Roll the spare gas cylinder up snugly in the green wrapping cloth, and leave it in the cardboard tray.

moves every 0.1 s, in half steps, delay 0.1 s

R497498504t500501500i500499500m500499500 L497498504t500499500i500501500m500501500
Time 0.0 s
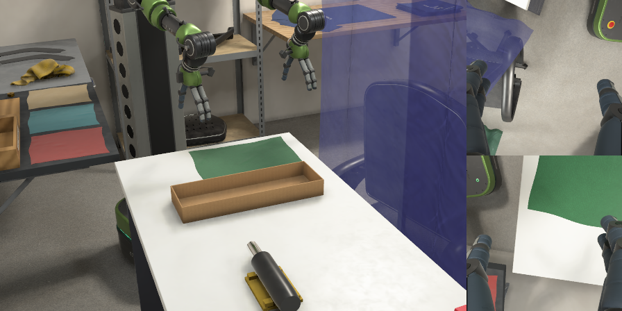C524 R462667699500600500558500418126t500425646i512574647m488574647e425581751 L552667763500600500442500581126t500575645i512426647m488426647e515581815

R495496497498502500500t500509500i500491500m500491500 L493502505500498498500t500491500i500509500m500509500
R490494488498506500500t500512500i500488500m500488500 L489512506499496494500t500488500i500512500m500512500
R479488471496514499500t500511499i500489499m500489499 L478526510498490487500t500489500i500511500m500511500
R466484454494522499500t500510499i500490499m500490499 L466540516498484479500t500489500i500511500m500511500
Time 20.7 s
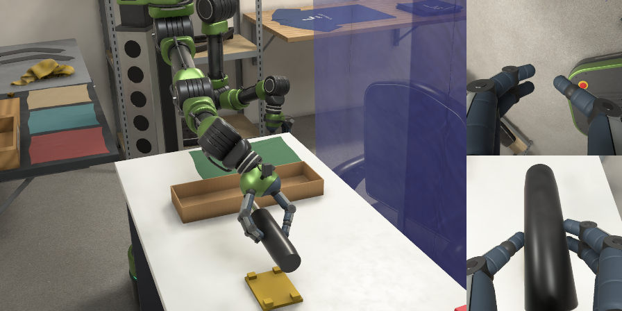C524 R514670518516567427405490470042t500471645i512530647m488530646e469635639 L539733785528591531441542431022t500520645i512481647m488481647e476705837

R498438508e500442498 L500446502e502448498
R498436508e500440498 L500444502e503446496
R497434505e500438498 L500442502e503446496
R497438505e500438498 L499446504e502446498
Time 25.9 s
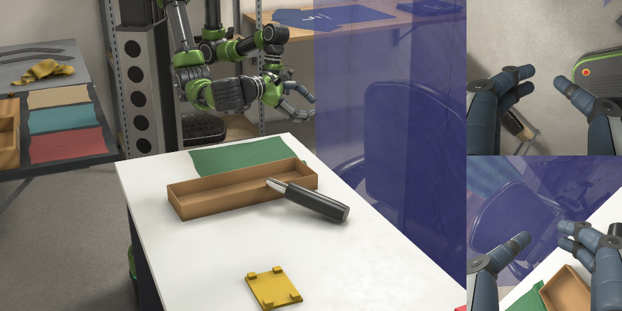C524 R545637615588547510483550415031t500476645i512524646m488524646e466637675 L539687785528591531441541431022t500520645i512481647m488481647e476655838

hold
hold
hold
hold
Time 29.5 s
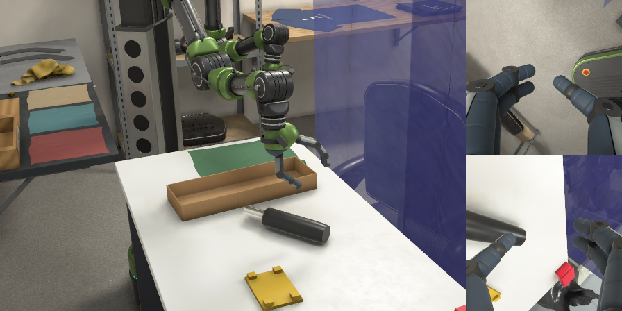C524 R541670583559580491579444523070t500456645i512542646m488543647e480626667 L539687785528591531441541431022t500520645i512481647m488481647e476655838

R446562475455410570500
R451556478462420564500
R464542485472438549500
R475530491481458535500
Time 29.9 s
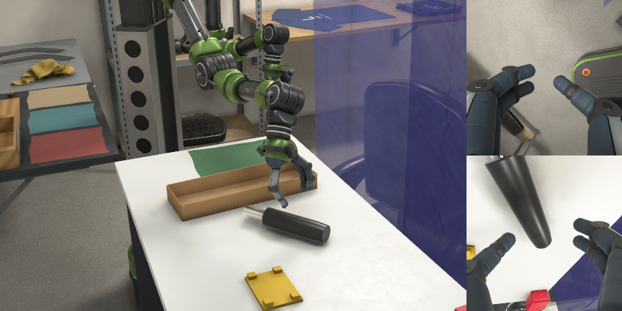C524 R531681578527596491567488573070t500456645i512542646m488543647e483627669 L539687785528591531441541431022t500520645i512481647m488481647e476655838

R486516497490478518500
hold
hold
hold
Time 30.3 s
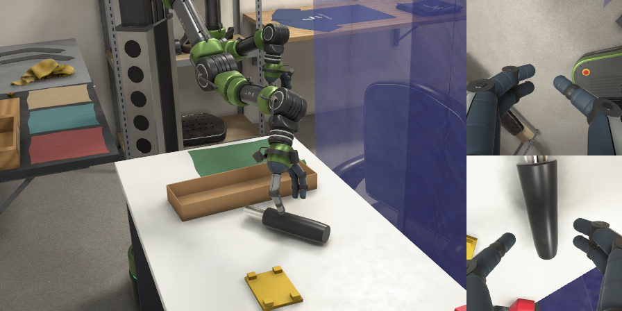C524 R529684576517598489557500582070t500456645i512542646m488543647e483628671 L539687785528591531441541431022t500520645i512481647m488481647e476655838

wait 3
R498498502
hold
R498500502
R500498502
hold
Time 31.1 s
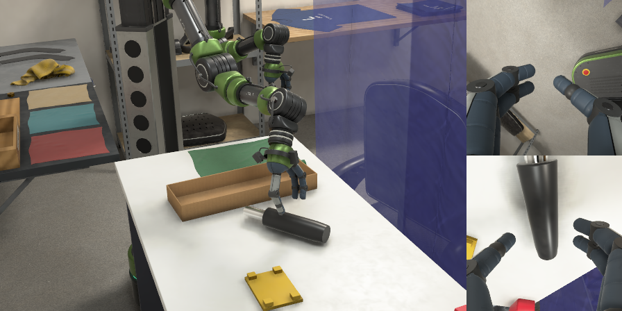C524 R528685576517598488557500582070t500456645i512542646m488543647e483628671 L539687785528591531441541431022t500520645i512481647m488481647e476655838

hold
R497508504t500502500i500498500m500499500
R495520503500500502500t500507500i500495500m500495500
R493536503t500503500i500498500m500498500
R493546503t500507500i500494500m500494500
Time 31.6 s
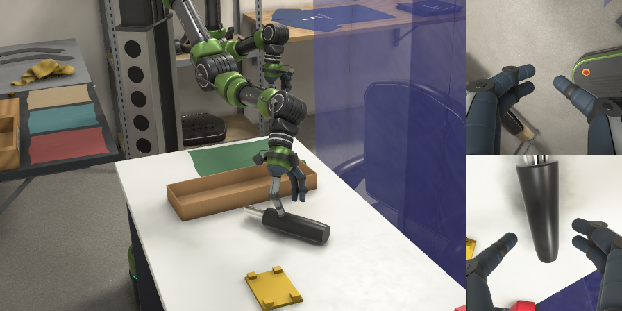C524 R528687576517598488557500582063t500460645i512540646m488541647e483628671 L539687785528591531441541431022t500520645i512481647m488481647e476655838

R495550503498498500500t500499500i500501500m500499500
R497550504i500501500m500501500
R497540504m500502500
R498530502
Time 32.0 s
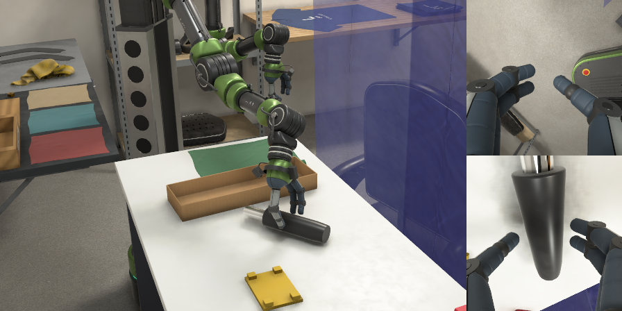C524 R528696576517598488556500583062t500460645i512539646m488539647e483628671 L539687785528591531441541431022t500520645i512481647m488481647e476655838

R498516502
hold
hold
Rt500504500i500496500m500496500
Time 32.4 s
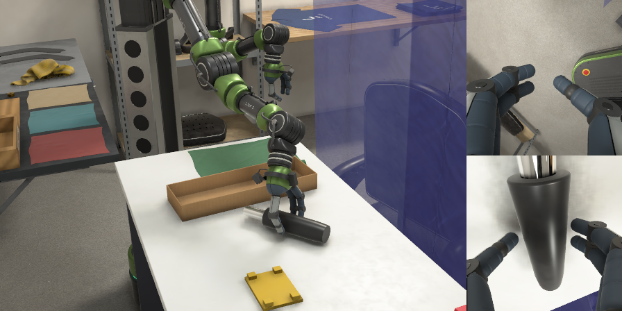C524 R528699576517598488556501583063t500459645i512539646m488540647e484627670 L539687785528591531441541431022t500520645i512481647m488481647e476655838

Rt500512500i500488500m500488500
Rt500512500i500488500m500488500
Rt500511500i500489500m500488500
Rt500503499i500498499m500498499
Rt500512496i500491497m500491497
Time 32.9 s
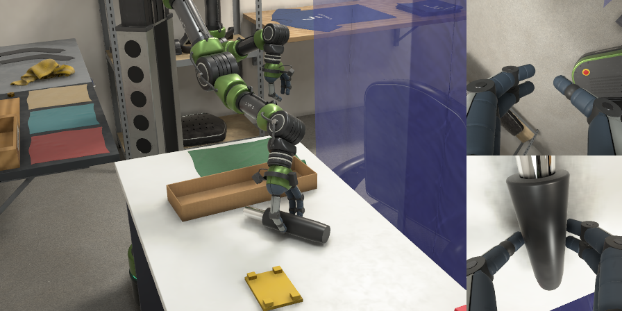C524 R528699576517598488556501583046t500469646i512531647m488531647e484627670 L539687785528591531441541431022t500520645i512481647m488481647e476655838

Rt500521492i500484495m500484495
Rt500521493i500483496
Rt500523493i500480495m500481495
Rt500522493
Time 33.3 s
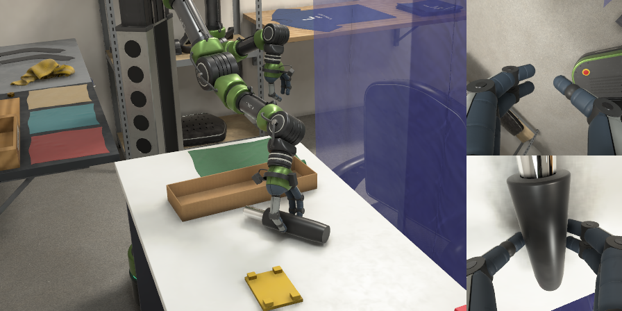C524 R528700576517598488556501583044t500471644i512531646m488531646e484627670 L539687785528591531441542431022t500520645i512481647m488481647e476655838

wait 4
R500494502
hold
hold
R499488504
R499480504
R499466504
R499450506
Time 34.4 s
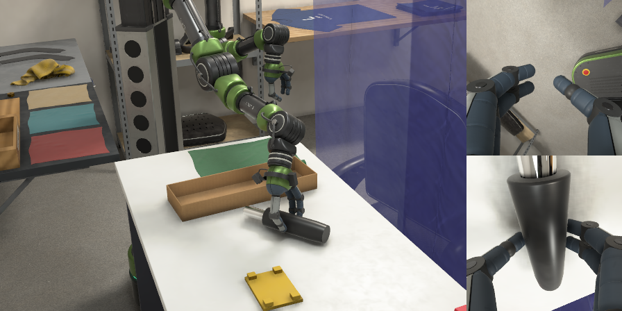C524 R528699576517598488556500583043t500471644i512531646m488531646e484628670 L539687785528591531441542431022t500520645i512481647m488481647e476655838

R497434516500496500500
R495418525500492500500
R491416545500484500500
R488422569500480500500
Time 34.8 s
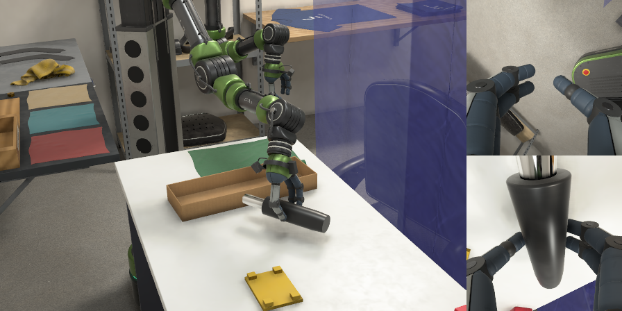C524 R527690578517598488555501584043t500471644i512531646m488531646e482631673 L539687785528591531441542431022t500520645i512481647m488481647e476655838

R483442594500474500500
R479456612500470500500
R477472624500468498500
R475482632500468498500
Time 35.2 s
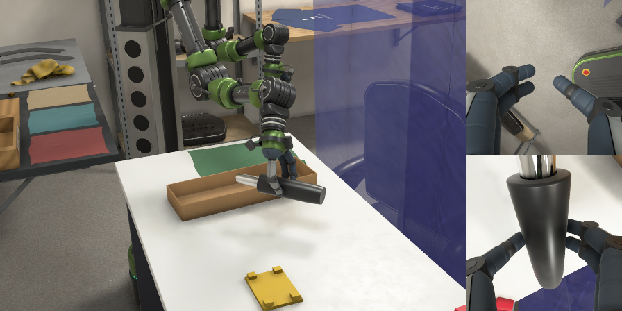C524 R525680592518598491542501591043t500471644i512531646m488531646e476641685 L539687785528591531441542431022t500520645i512481647m488481647e476655838

R475490634500468500500
R474494636500466500500
R474496636500466500500
R476496636500466498500
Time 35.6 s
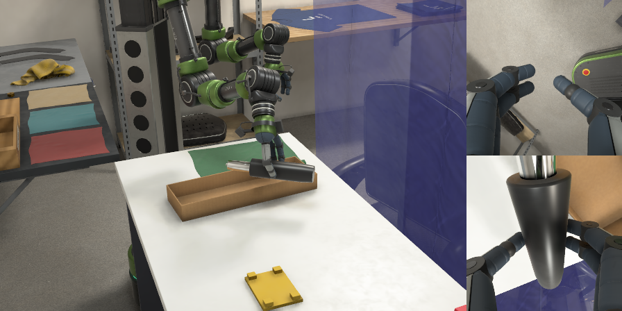C524 R521679615519598494524501597043t500471644i512531646m488531646e467650703 L539687785528591531441542431022t500520645i512481647m488481647e476655838

R476496636500468498500
R476496636502468498500
R474496636502468500500
R475496634502468500500
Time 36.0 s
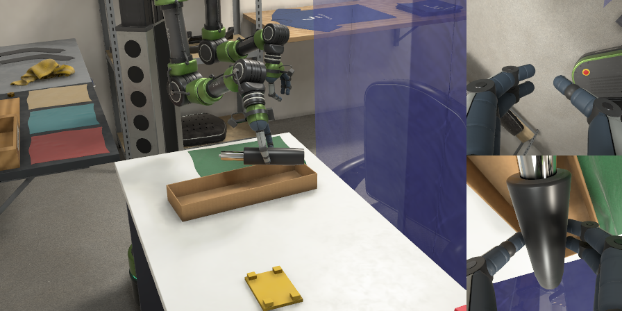C524 R517680638520598498504501600043t500471644i512531646m488531646e455655720 L539687785528591531441542431022t500520645i512481647m488481647e476655838

R477498634500468500500
R477500632500468500500
R476510626500472498500
R478520616502476498500
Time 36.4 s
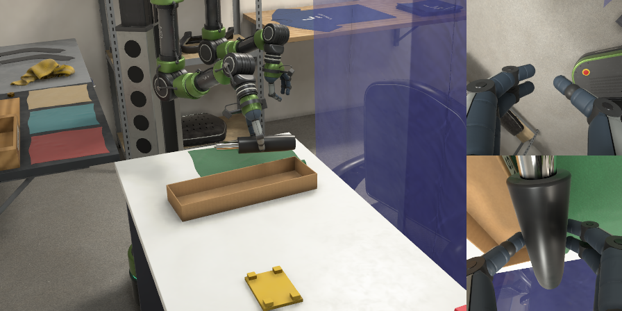C524 R513680662519598502485501599043t500471644i512531646m488531646e441655735 L539687785528591531441542431022t500520645i512481647m488481647e476655838

R481534594502482498500
R488530561
R494518529
hold
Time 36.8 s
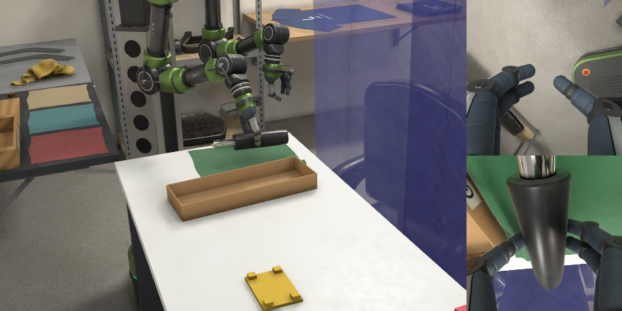C524 R510686679519598505473501596043t500471644i512531646m488531646e428652744 L539687785528591531441541431022t500520645i512481647m488481647e476655838

hold
hold
hold
hold
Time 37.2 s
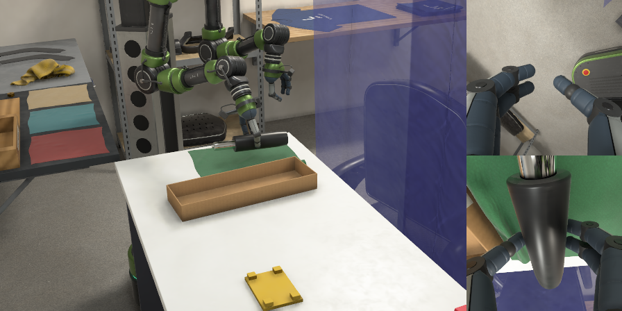C524 R510687680520598505473500596043t500471644i512531646m488531646e427651744 L539687785528591531441541431022t500520645i512481647m488481647e476655838

hold
R496496501
hold
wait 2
R498500508508498502500
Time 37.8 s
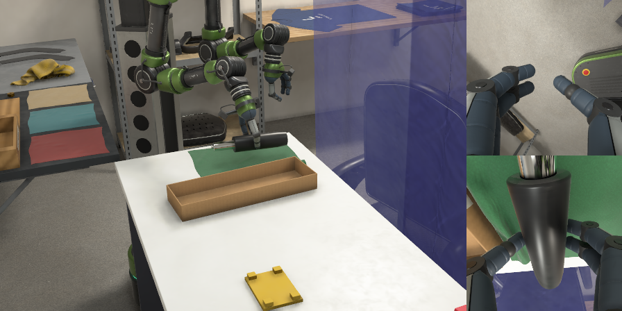C524 R510687680520598505473500596043t500471644i512531646m488531646e426651744 L539687785528591531441541431022t500520645i512481647m488481647e476655838

R497512514516498503500
R498526522527498508500
R495536525531498508500
R496542522525498507500
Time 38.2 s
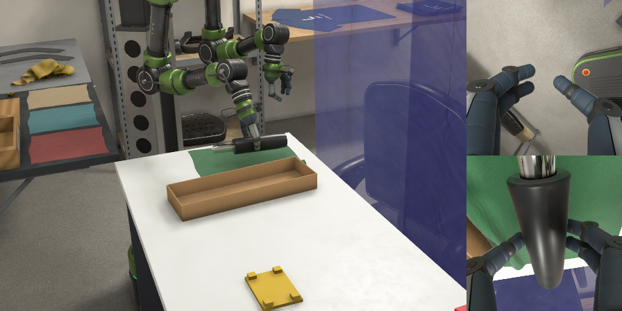C524 R509691682517597516472489595043t500471644i512531646m488531646e429652744 L539687785528591531441541431022t500520645i512481647m488481647e476655838

R497540514516500503500
R497530505
R497518504
R498508502
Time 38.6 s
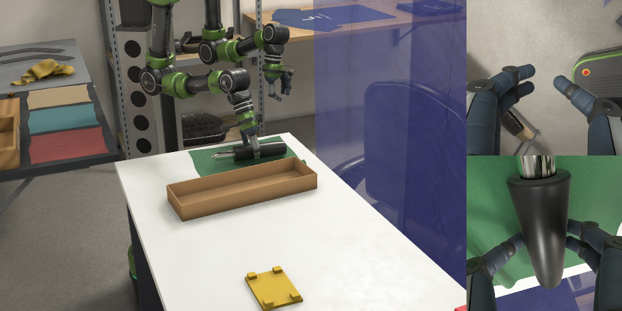C524 R509698685514596525472480594043t500470644i512531646m488531646e431653743 L539687785528591531441541431022t500520645i512481647m488481647e476655838

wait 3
R500498502t500516496i500485497m500485497
Rt500506499i500495499m500495499
Rt500499500i500501500m500501500
R498498502t500498500i500502500m500502500
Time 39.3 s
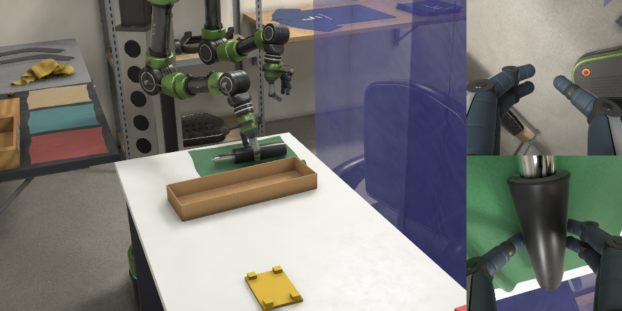C524 R509699685514596525472480594044t500470645i512531646m488531646e431653743 L539687785528591531441541431022t500520645i512481647m488481647e476655838

Rt500497500i500503500m500503500
Rt500497500i500504500m500504500
Rt500493500i500506500m500506500
hold
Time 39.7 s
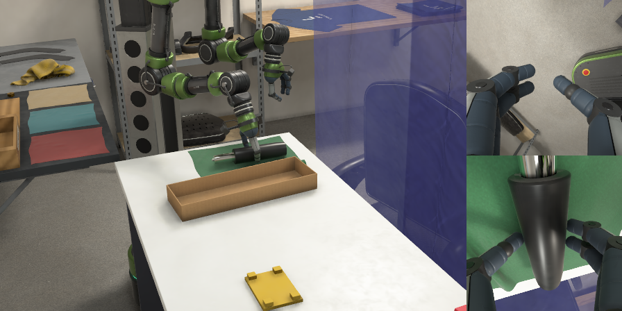C524 R509699685514596525472480594051t500466645i512534646m488534646e431653743 L539687785528591531441541431022t500520645i512481647m488481647e476655838

Rt500496501
Rt500498501
R498494502502500500500
R498472500504500501500
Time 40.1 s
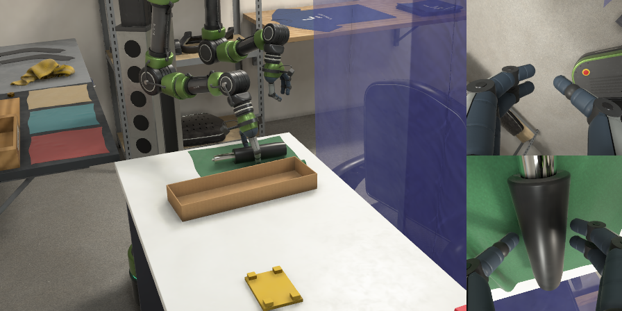C524 R509699685514596525472480594061t500460645i512539646m488539646e431653743 L539687785528591531441541431022t500520645i512481647m488481647e476655838

R501448496506500501500
R501430494508498502500
R503428495508500502500t500504500i500496500m500496500
R508442500508508500500t500512500i500488500m500488500
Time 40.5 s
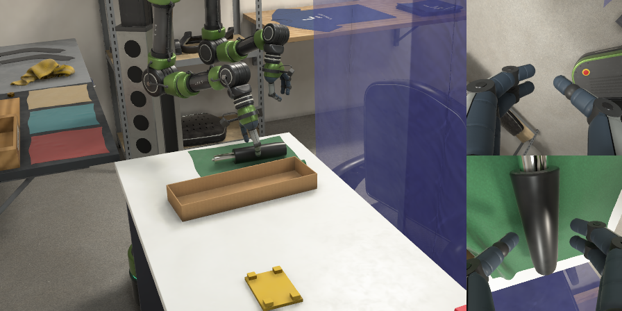C524 R509691684514595528472476593062t500460646i512539646m488539646e434653741 L539687785528591531441541431022t500520645i512481647m488481647e476655838

R516458503509520496500t500512500i500488500m500488500
R531464510513540488500t500512500i500488500m500488500
R544458515518558481500t500508500
R558452518525576477500t500507498i500496499m500495499
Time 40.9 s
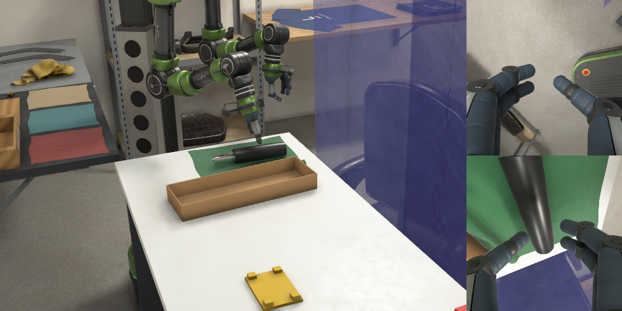C524 R513683685522592532485471595035t500474646i512526646m488526647e437654738 L539687785528591531441541431022t500520645i512481647m488481647e476655838

R566452518532588474500t500503500i500498500m500497500
R568458516538596475500t500503500i500496500m500496500
R564468515539598477500
R559480512541598480500t500504499
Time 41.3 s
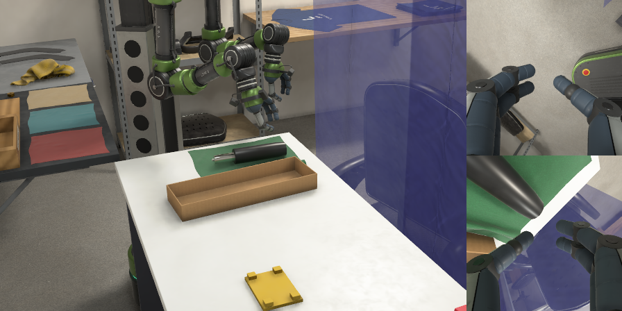C524 R525675688551581529528452583025t500479645i512521646m488521646e439655736 L539687785528591531441541431022t500520645i512481647m488481647e476655838

R553490511542598484500t500512496i500492498m500492498
R545498509544598486500t500502500i500499500m500498500
R537502508543598488500t500496502m500501501
R529504508543596490500m500503501
